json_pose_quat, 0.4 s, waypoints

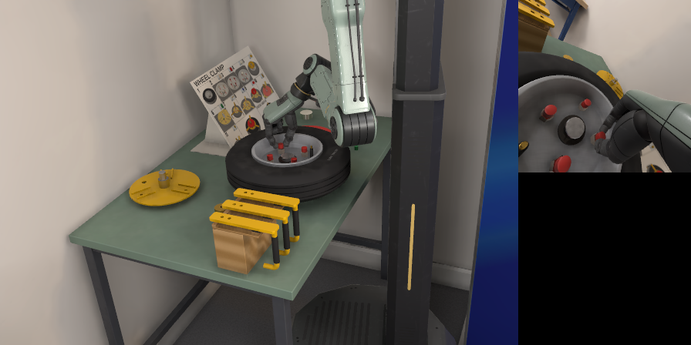R 278 -165 860, 5 -13 -99, 95 32 1, 3, tips 19 40 148, 22 70 150, 9 54 77, -13 52 68. Base. Camera -68 1448 1647, 22 -85 -47, -97 -21 -8
{"arm": {"position": [0.278, -0.165, 0.860], "rotation": [0.058, 0.582, 0.810, -0.037], "gripper": 0.003, "thumb": [0.019, 0.040, 0.148], "index": [0.022, 0.070, 0.150], "middle": [0.009, 0.054, 0.077], "ring": [-0.013, 0.052, 0.068]}, "base": [0.000, 0.000, 0.000]}

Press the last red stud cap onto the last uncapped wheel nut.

{"arm": {"position": [0.278, -0.165, 0.854], "rotation": [0.057, 0.582, 0.810, -0.038], "gripper": 0.000, "thumb": [0.023, 0.063, 0.140], "index": [0.026, 0.048, 0.141], "middle": [0.009, 0.054, 0.076]}}
